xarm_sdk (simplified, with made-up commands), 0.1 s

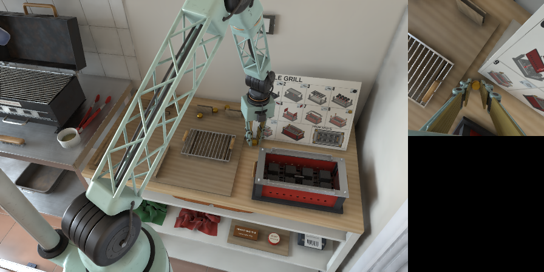R 755 -177 29, 1 0 -100, 59 -81 1, 27. Base. Camera -176 -402 1054, 61 32 -72, 41 -91 -5
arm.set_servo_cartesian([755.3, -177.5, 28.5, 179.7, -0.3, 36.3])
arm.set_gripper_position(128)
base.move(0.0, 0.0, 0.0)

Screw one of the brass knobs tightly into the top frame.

arm.set_servo_cartesian([755.3, -177.5, 34.3, 179.7, -0.3, 36.3])
arm.set_gripper_position(0)
base.move(0.0, 0.2, 0.0)
